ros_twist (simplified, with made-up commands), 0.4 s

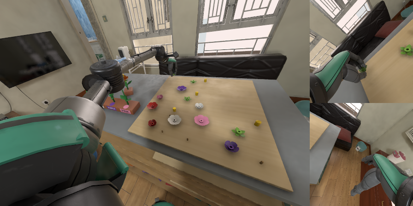R 482 -323 1134, 0 0 -100, 100 0 0, 96, tips 15 -12 123, 21 106 124, 4 106 125, -13 107 122, -28 104 102. L 725 498 898, 9 1 -100, -99 -11 -9, 14, tips 15 -33 125, 24 -61 126, 6 -63 126, -10 -41 61, -22 -40 55. Base. Head 45 30. Camera 165 64 1217, 49 61 -62, 69 -71 -16

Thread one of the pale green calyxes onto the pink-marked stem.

right_twist: {linear: {x: 0.000, y: 0.000, z: 0.000}, angular: {x: 0.00, y: 0.00, z: 0.00}}
right_gripper: {position: 0.096}
right_thumb: {thumb_x: 0.000, thumb_y: 0.000, thumb_z: 0.000}
right_index: {index_x: 0.000, index_y: 0.000, index_z: 0.000}
right_middle: {middle_x: 0.000, middle_y: 0.000, middle_z: 0.000}
right_ring: {ring_x: 0.000, ring_y: 0.000, ring_z: 0.000}
right_little: {little_x: 0.000, little_y: 0.000, little_z: 0.000}
left_twist: {linear: {x: -0.009, y: 0.000, z: 0.007}, angular: {x: -0.01, y: -0.01, z: -0.02}}
left_gripper: {position: 0.000}
left_thumb: {thumb_x: 0.000, thumb_y: 0.000, thumb_z: 0.000}
left_index: {index_x: 0.000, index_y: 0.000, index_z: 0.000}
left_middle: {middle_x: 0.000, middle_y: 0.000, middle_z: 0.000}
left_ring: {ring_x: 0.000, ring_y: 0.000, ring_z: 0.000}
left_little: {little_x: 0.000, little_y: 0.000, little_z: 0.000}
cmd_vel: {linear: {x: 0.000, y: 0.000}, angular: {z: 0.000}}
head: {pan: 0.00, tilt: 0.00}
